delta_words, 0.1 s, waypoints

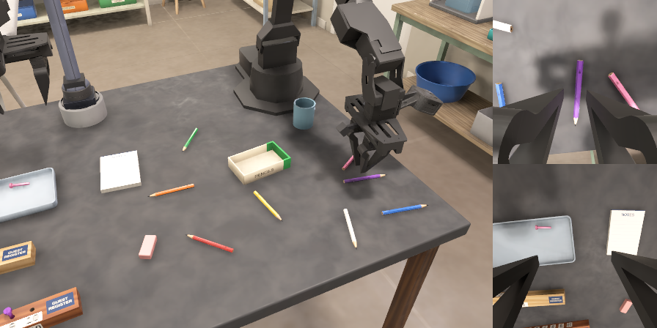R -380 333 577, 2 100 4, 94 -3 35, 66. L 204 468 568, 1 100 0, -20 0 98, 21. Camera 513, -1 63 77, 100 2 0

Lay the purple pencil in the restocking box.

R right 1 tipleft 1 L down 2 away 1 cw 1
